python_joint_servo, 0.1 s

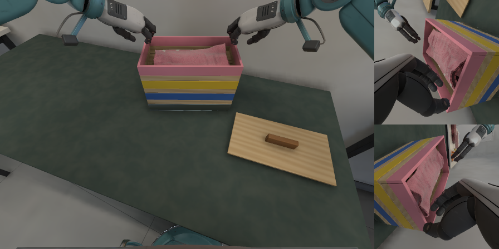R joints 89 42 -57 92 80 -60 -52, 660 -166 229, 62 -4 -78, 11 99 4, 26, tips 15 26 124, 21 67 125, 4 68 125. L joints 110 43 -88 88 100 -45 -60, 663 142 234, 64 0 -77, 0 100 0, 26, tips 15 -26 124, 21 -67 125, 4 -67 125. Torso joints 208. Base. Head 0 55. Camera 184 0 470, 57 0 -82, 0 -100 0
right.servo_j([1.546, 0.735, -0.996, 1.600, 1.401, -1.051, -0.907])
right.gripper.move(0.026)
right.move_thumb(0.015, 0.026, 0.124)
right.move_index(0.021, 0.067, 0.125)
right.move_middle(0.004, 0.068, 0.125)
left.servo_j([1.922, 0.746, -1.543, 1.539, 1.737, -0.782, -1.044])
left.gripper.move(0.026)
left.move_thumb(0.015, -0.026, 0.124)
left.move_index(0.021, -0.067, 0.125)
left.move_middle(0.004, -0.067, 0.125)
torso.move(0.208)
base.move(0.000, 0.000, 0.000)
head.move(0.001, 0.958)

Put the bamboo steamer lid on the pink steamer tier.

right.servo_j([1.526, 0.806, -0.986, 1.694, 1.329, -1.051, -0.712])
right.gripper.move(0.027)
right.move_index(0.021, 0.068, 0.125)
right.move_middle(0.004, 0.067, 0.125)
left.servo_j([1.924, 0.766, -1.531, 1.539, 1.755, -0.799, -1.066])
left.move_middle(0.005, -0.067, 0.125)
